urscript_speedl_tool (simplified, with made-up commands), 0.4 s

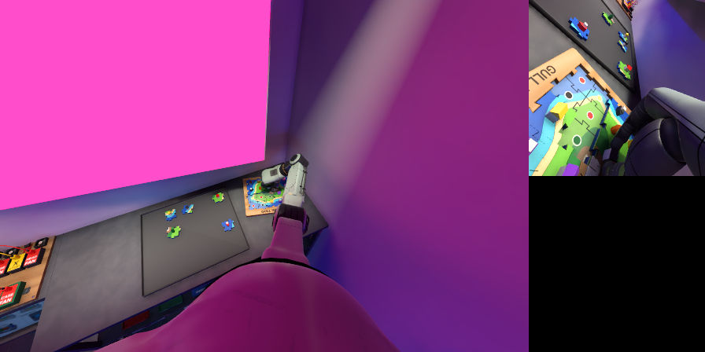R 25 824 624, -7 96 27, -100 -5 -8, 8, tips 19 37 148, 21 74 149, 8 54 76, -14 52 68. Base. Head 9 50. Camera 868, 0 76 65, 100 0 0

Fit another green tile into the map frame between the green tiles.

speedl(in_tool([0.000, 0.001, 0.001, 0.00, 0.00, 0.00]), a=5)
rq_move(202)
set_thumb([0.000, -0.017, 0.003])
set_index([-0.001, 0.008, 0.001])
set_middle([0.000, -0.002, 0.017])
set_ring([0.000, -0.008, 0.023])
set_base([0.000, 0.000, 0.000])
set_head([0.00, 0.00])
